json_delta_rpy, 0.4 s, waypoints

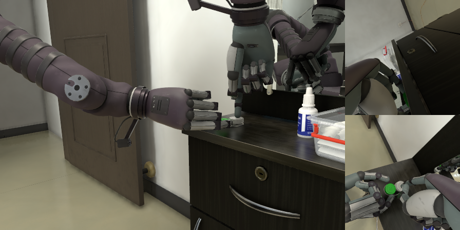R 636 -466 676, -35 -7 -94, 92 19 -35, 0, tips 35 88 105, 30 120 140, 5 32 67, -9 30 61, -22 31 56. L 667 -411 636, 84 -50 -21, 51 86 -3, 19, tips 15 -17 139, 15 -67 140, 7 -35 79, -9 -32 70, -22 -31 62. Camera 92 -680 789, 81 54 -21, 55 -84 -4

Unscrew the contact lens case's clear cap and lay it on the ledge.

{"right": {"position": {"x": -5.2, "y": -1.4, "z": -10.7}, "rotation": {"roll": -0.4, "pitch": 1.5, "yaw": 0.0}, "thumb": {"thumb_x": 0.6, "thumb_y": 0.8, "thumb_z": 0.2}, "index": {"index_x": -1.0, "index_y": -4.8, "index_z": 1.0}, "middle": {"middle_x": 0.0, "middle_y": 0.0, "middle_z": -0.2}, "ring": {"ring_x": 0.1, "ring_y": -0.7, "ring_z": 0.3}, "little": {"little_x": 0.0, "little_y": 0.0, "little_z": -0.1}}, "left": {"position": {"x": 0.9, "y": -4.8, "z": -0.8}, "rotation": {"roll": 0.5, "pitch": 0.0, "yaw": 4.4}, "thumb": {"thumb_x": 0.1, "thumb_y": -0.3, "thumb_z": 0.0}, "index": {"index_x": 0.0, "index_y": 0.5, "index_z": -0.1}, "middle": {"middle_x": 0.0, "middle_y": -0.7, "middle_z": -0.8}, "ring": {"ring_x": 0.0, "ring_y": 0.0, "ring_z": -0.7}, "little": {"little_x": 0.0, "little_y": 0.0, "little_z": 0.1}}}
